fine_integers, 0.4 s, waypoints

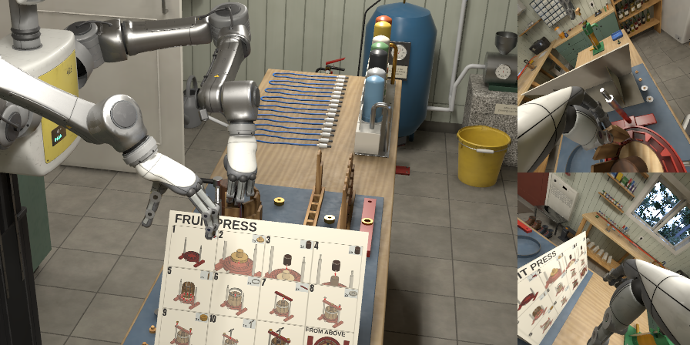R 536 -426 362, 0 0 -100, 100 0 0, 104, tips 9 -10 133, 25 112 135, 7 113 135, -11 113 131. L 561 -70 231, -11 16 -98, -33 92 19, 4, tips 16 -37 136, 25 -56 132, 7 -57 130, -11 -44 71. Base. Camera 898 -1660 1110, -15 88 -45, 98 18 2
53604,-42588,36211,-22190,-22201,13,10370,876,-995,13308,2489,11223,13492,652,11267,13535,-1137,11307,13135,56070,-6989,23070,5297,-30020,-2772,384,1615,-3686,13573,2466,-5635,13204,670,-5744,12976,-1077,-4371,7101,0,0,0

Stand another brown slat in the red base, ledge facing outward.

53606,-42609,36203,-22192,-22201,26,10370,876,-993,13308,2491,11221,13493,655,11266,13535,-1140,11305,13136,56139,-6942,22235,5321,-30088,-2771,0,2211,-6942,12237,2186,-4306,12538,583,-4491,12099,-1079,-4356,7050,11,-14,-3
